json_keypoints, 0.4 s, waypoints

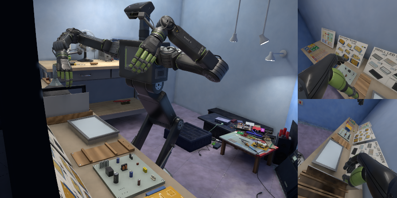R 445 -159 220, 3 2 -100, 34 94 3, 13, tips 15 33 124, 24 61 125, 6 61 125, -10 40 66, -22 39 59. L 438 328 388, 36 -42 -84, -76 -65 1, 96, tips 15 12 123, 21 -106 124, 4 -106 125, -13 -107 122, -28 -104 102. Base. Camera 1064 946 513, -73 -62 -29, -66 75 5
{"right": {"points": [441.4, -161.6, 339.8, 439.1, -174.5, 219.4, 450.3, -143.4, 220.4], "thumb": [14.9, 32.9, 124.2], "index": [23.7, 60.9, 125.2], "middle": [6.3, 61.1, 125.4], "ring": [-10.0, 40.2, 65.8], "little": [-21.6, 39.3, 59.3]}, "left": {"points": [395.3, 378.7, 488.0, 394.0, 290.5, 388.1, 481.8, 366.2, 387.4], "thumb": [15.0, 12.0, 123.1], "index": [21.1, -105.7, 124.2], "middle": [4.0, -106.2, 125.3], "ring": [-12.5, -106.9, 121.5], "little": [-28.1, -104.4, 102.2]}, "base": [0.0, 0.0, 0.000]}

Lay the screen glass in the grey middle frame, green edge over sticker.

{"right": {"points": [444.7, -173.6, 336.4, 440.2, -189.3, 216.4, 448.1, -157.1, 216.4], "thumb": [14.9, 32.9, 124.7], "index": [23.8, 61.1, 125.2], "middle": [6.3, 61.3, 125.5], "ring": [-10.0, 40.3, 65.5], "little": [-21.3, 39.3, 59.0]}, "left": {"points": [395.3, 379.0, 487.9, 394.0, 290.7, 388.1, 481.8, 366.5, 387.3]}}
